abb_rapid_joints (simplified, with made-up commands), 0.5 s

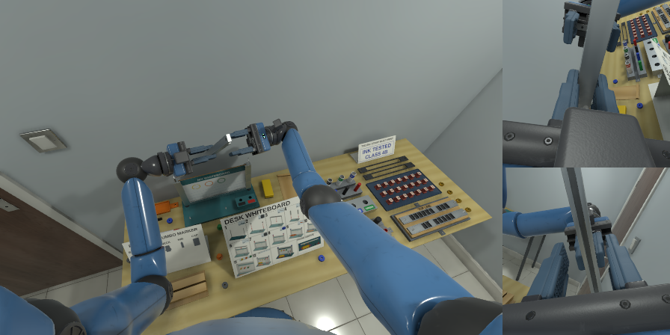R joints -8 47 42 101 -111 56, 575 61 519, -48 86 19, 76 29 58, 45. L joints 15 11 112 74 -85 -91, 565 129 496, 48 -86 -19, -76 -29 -58, 20. Torso joints 828. Base. Head 0 52. Camera 106 0 998, 62 0 -78, 0 -100 0
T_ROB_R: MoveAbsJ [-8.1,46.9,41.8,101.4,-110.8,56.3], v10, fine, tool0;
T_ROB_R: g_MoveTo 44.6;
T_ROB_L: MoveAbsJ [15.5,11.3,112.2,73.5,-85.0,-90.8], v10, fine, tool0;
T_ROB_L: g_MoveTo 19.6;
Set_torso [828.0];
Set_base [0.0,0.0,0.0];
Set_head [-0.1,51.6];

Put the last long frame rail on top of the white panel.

T_ROB_R: MoveAbsJ [-4.6,50.2,32.3,98.3,-111.1,52.9], v100, fine, tool0;
T_ROB_L: MoveAbsJ [17.7,18.4,107.8,69.3,-93.6,-80.6], v80, fine, tool0;
T_ROB_L: g_MoveTo 9.9;
Set_head [0.0,51.7];
